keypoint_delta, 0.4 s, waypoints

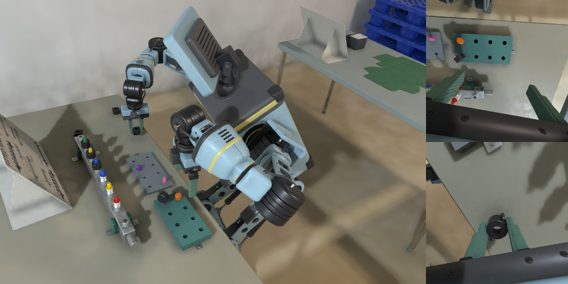R -266 950 1310, 1 100 0, -94 1 -33, 33. L -23 737 785, 0 100 0, 37 -1 -93, 110. Base. Camera 994, 5 60 80, 100 -8 0

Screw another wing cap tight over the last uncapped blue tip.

R500500500493500498506500503 L500500500499500501499498501 B487555472
